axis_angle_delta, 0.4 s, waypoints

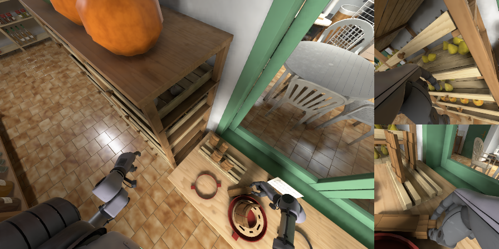R 439 -319 29, -25 38 -89, 92 38 -9, 4, tips 14 33 124, 22 60 125, 5 44 68, -11 40 61, -27 38 55. L 230 349 225, 16 7 -98, -89 -42 -17, 34, tips 15 -12 124, 23 -80 125, 5 -43 74, -11 -40 66, -27 -38 60. Base. Head 28 61. Camera 218 31 925, 43 23 -87, 47 -88 0

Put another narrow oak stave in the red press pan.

right position: -1.3 1.9 6.2; rotation: -0.78 -0.63 -0.02 2.6; gripper: 0.0; thumb: 0.3 1.0 -0.3; index: -0.1 -1.0 -0.3; middle: 0.0 0.0 -0.4; ring: 0.0 0.1 -0.4; little: 0.0 0.1 -0.3
left position: 0.0 0.0 0.0; gripper: 3.4; thumb: 0.0 0.0 0.0; index: 0.0 0.0 0.0; middle: 0.0 0.0 -0.1; ring: 0.0 0.0 0.0; little: 0.0 0.0 0.0
base: 0.0 0.0 0.0
head: -0.1 0.0
